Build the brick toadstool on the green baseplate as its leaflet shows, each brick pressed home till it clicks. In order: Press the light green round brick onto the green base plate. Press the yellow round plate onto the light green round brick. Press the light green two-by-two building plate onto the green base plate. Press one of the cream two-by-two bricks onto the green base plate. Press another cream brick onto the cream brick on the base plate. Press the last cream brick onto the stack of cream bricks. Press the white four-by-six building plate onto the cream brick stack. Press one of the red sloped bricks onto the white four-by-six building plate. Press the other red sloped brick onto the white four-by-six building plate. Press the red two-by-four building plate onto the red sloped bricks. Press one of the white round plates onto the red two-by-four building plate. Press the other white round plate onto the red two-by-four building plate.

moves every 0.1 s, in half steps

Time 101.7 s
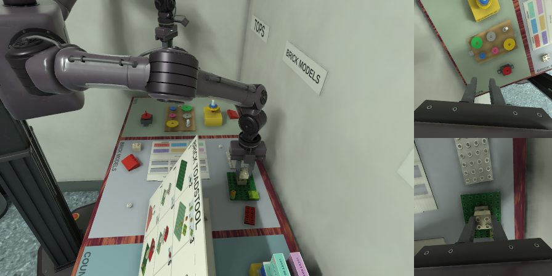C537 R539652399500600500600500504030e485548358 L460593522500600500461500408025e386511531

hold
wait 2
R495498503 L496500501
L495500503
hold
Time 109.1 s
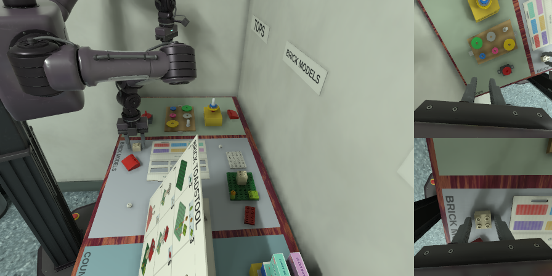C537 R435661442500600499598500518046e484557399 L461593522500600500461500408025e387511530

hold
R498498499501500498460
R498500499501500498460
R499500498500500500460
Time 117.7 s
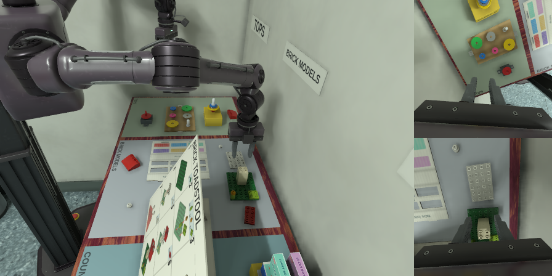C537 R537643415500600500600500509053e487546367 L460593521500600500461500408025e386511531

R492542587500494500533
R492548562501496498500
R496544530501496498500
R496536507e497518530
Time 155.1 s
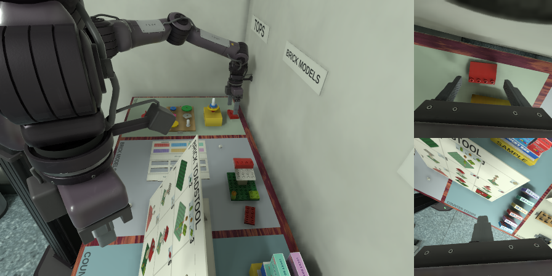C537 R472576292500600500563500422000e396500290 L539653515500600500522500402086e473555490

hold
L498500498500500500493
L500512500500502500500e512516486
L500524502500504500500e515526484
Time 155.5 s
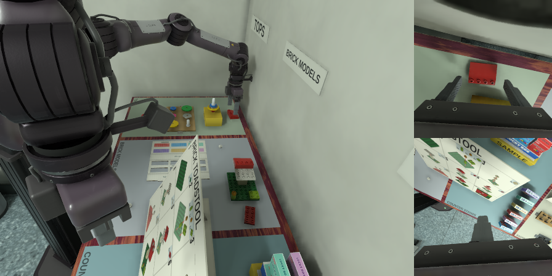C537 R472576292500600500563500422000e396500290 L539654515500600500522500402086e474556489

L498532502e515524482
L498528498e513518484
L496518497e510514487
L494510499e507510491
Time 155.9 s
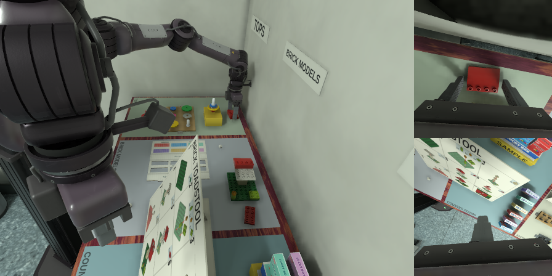C537 R472576292500600500563500422000e396500291 L539661516499600500521500402079e476560487

Le505504493
hold
hold
L498496500500500498460
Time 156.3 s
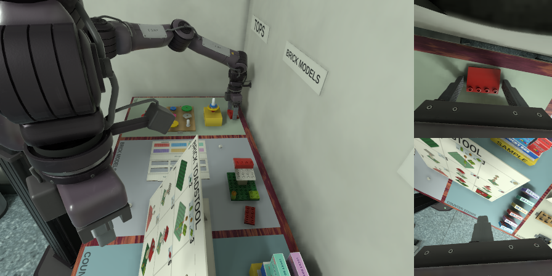C537 R472576292500600500563500422000e396500290 L539661516500600500521500402079e476560487

L498496500500500498460
L496498497500500500460
L496498497500500500460
L496498497500500500460
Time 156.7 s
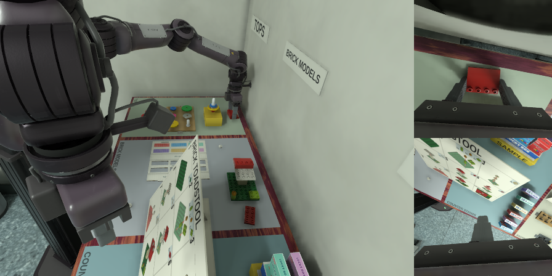C537 R472576292500600500563500422000e396500290 L539661516500600500521500402063e476560487

L496498499500500500490
L496498499500500500490
L496498499500500500490
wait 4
L495472491500506500500
L496448477500514500500
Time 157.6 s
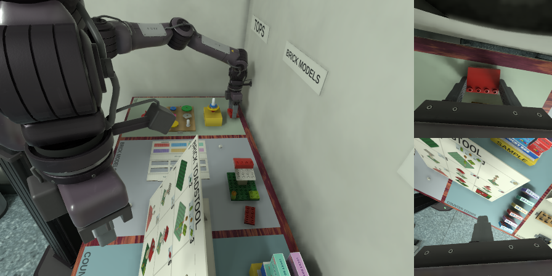C537 R472576292500600500563500422000e396500290 L540658515500600500517500401063e475559488

L495440444500526500500
L494446410500538500500
L497454392500542500500
L496464386500544500500
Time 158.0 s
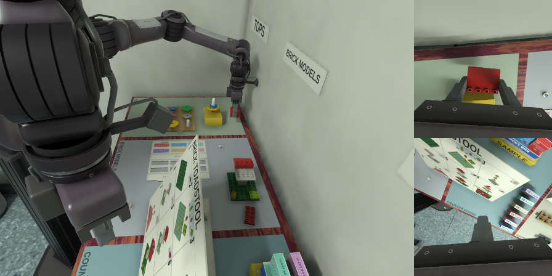C537 R472576292500600500563500422000e396500290 L539647495500600500489500401063e469554494

L496470382500544500500
L496470382500544500500
L496470384500544502500
L496470384500544502500
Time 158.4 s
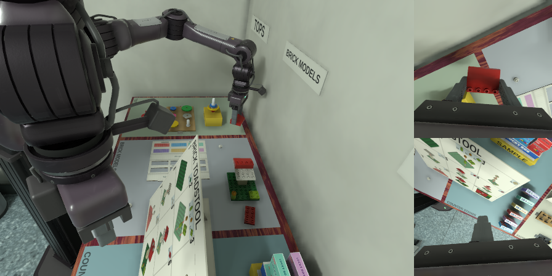C537 R472576292500600500563500422000e396500290 L539641469500600500456500410063e471552493

L496470382498544500500e534480465
L496472384498544500500e539478458
L496470384500544500500
L496472384500544500500e543476444
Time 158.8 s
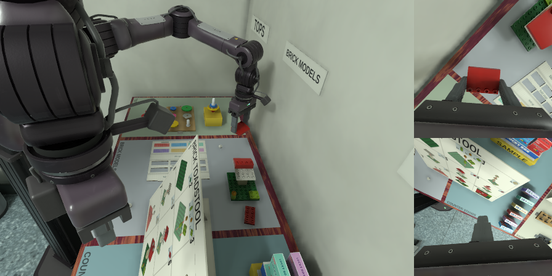C537 R472576292500600500563500422000e396500290 L538635443500600500428500431063e478548485

L496472384500544500500e545470434
L496472384498544500500e541466430
L496476384498544500500e538466423
L496480382500544500500
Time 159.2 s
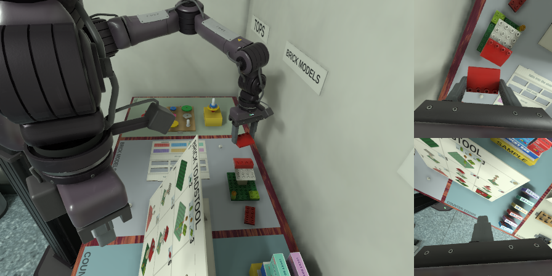C537 R472576292500600500563500422000e396500290 L538630420500600500411500455063e487541470

L496492382500544500500
L495506388500542500500
L496530412498538500500
L497548441498530500500
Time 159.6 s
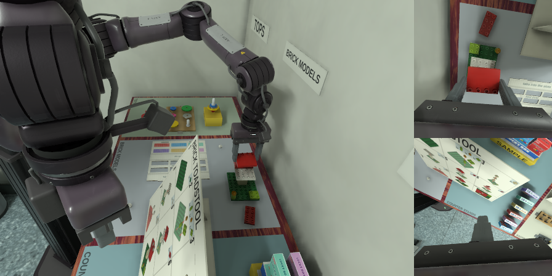C537 R472576291500600500563500422000e396500290 L538634395499600500401499489063e493540452

L498548471498518498500
L497538491500510498500
L498520502
L498506502
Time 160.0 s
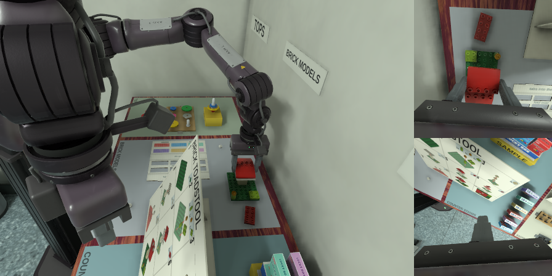C537 R472576292500600500563500422000e396500290 L538641393500600500400500496063e494544447

hold
hold
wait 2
L501496506500498500500
L502496510
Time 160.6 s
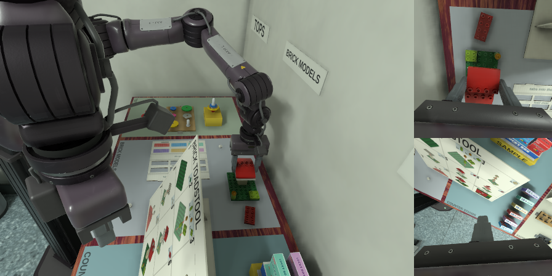C537 R472576292500600500563500422000e396500290 L538641393500600500400500495063e494544447

L502498510
L503500509
L499502506
L498506502
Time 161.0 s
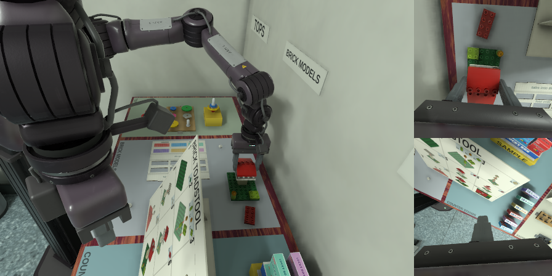C537 R472576292500600500563500422000e396500290 L539641395500600500400500495063e494545448

L498506500
L498506500
L498508502
L496508501
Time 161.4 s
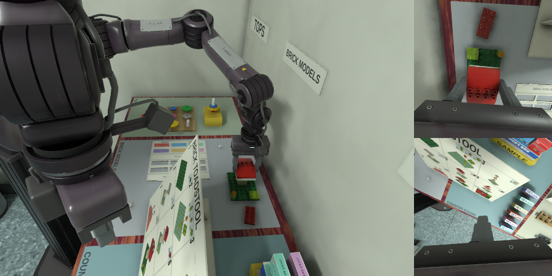C537 R472576292500600500563500422000e396500290 L539643395500600500400500495063e495545448

hold
hold
hold
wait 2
L498498500
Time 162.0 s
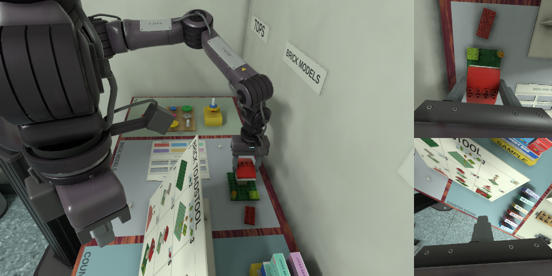C537 R472576292500600500563500422000e396500290 L539643395500600500400500495063e495546448

hold
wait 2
L496498501500500500510
hold
hold
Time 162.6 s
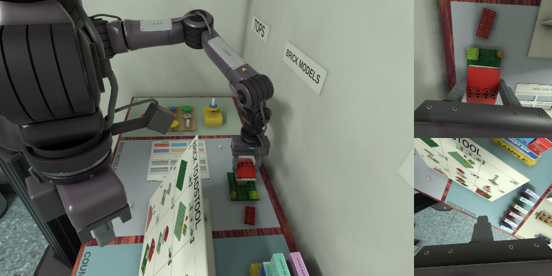C537 R472576292500600500563500422000e396500290 L539643395500600500400500495063e495545448

hold
hold
hold
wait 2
L498494502
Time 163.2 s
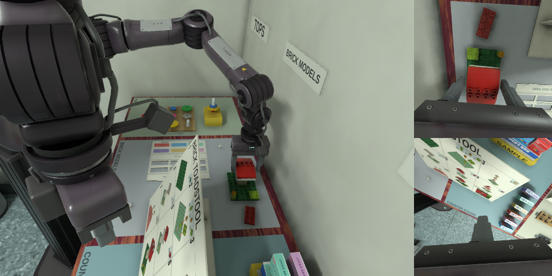C537 R472576292500600500563500422000e396500290 L539643395500600500400500495073e495545448

L497488504
L496478501
L496472499500500500460
L498478498500500500460
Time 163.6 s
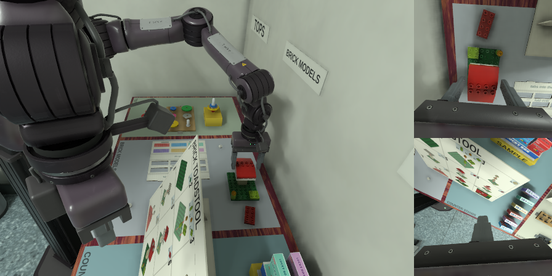C537 R472576292500600500563500422000e396500290 L539639395500600500400500495073e494544449

L498488498500500500460
L499494494
L498496490500500500460
L498498490500500500460
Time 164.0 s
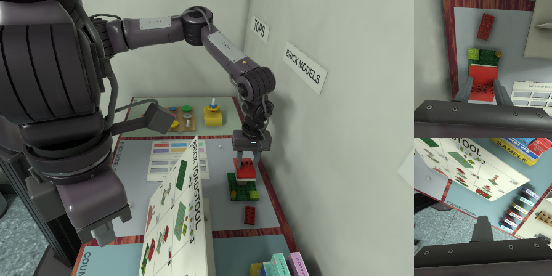C537 R472576292500600500563500422000e396500290 L539638394500600500400500495035e494543448

L497498491500502500465
L497498493
L499498496
L498500498
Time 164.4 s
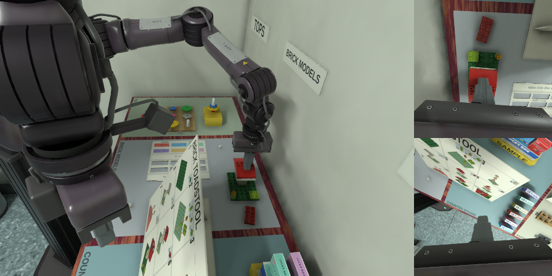C537 R472576292500600500563500422000e396500290 L539637392500600500400500495000e495543446

hold
hold
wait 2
L495502503
L495504503
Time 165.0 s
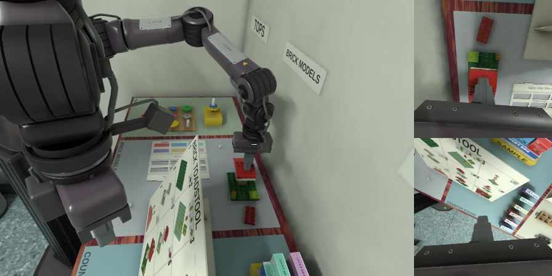C537 R472576292500600500563500422000e396500290 L539638392500600500400500495000e495544446

L497506504
L498508502
L496508501
L496510501
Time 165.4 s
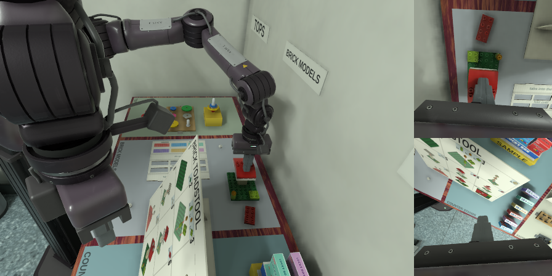C537 R472576292500600500563500422000e396500290 L539640392499600500400499496000e495544446

L498512502
L497512504
L497512504500500500500
hold
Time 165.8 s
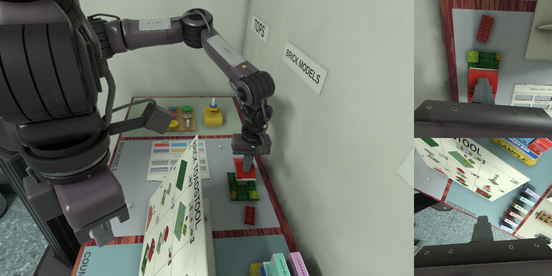C537 R472576292500600500563500422000e396500290 L539640392500600500400500495000e495545446

hold
hold
L497522504
L495532503
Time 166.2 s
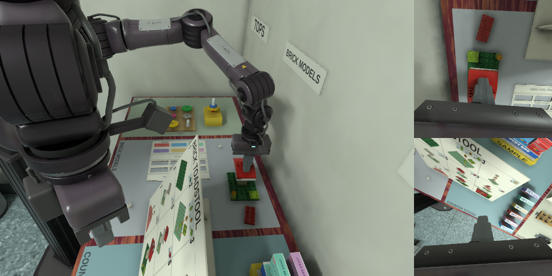C537 R472576292500600500563500422000e396500290 L539640392500600500400500495000e495545446

L495538505
L495542507
L495544507
L494548509
